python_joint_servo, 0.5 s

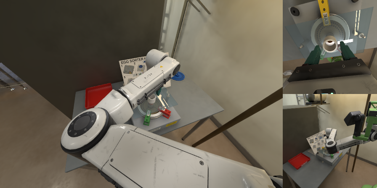R joints -41 75 93 118 105 94 -66, 794 -96 1016, 0 0 -100, -20 -98 0, 65. Torso joints 526. Base. Camera 509 154 1445, 57 -35 -75, -52 -85 0
arm.servo_j([-0.710, 1.302, 1.631, 2.066, 1.836, 1.642, -1.154])
arm.gripper.move(0.065)
torso.move(0.526)
base.move(0.000, 0.000, 0.000)

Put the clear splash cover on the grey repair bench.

arm.servo_j([-0.711, 1.259, 1.695, 2.032, 1.897, 1.597, -1.131])
arm.gripper.move(0.025)
